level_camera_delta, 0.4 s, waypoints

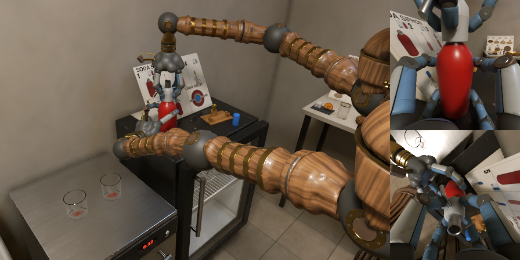R -86 507 1135, 0 100 0, 61 0 79, 40, tips 0 -31 178, 29 -3 178, 3 28 177, -31 6 178. L -88 632 1127, 49 0 87, 61 -72 -34, 111, tips 0 65 178, 66 -1 179, 3 -65 179, -64 1 178. Base. Camera 724, 3 52 86, 100 -6 0

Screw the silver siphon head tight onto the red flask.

R500501502500504500505t500498500i503497500m501503500r497500500 L498502503501496501485t502473494i459516486m485540487r536482489 B500500500
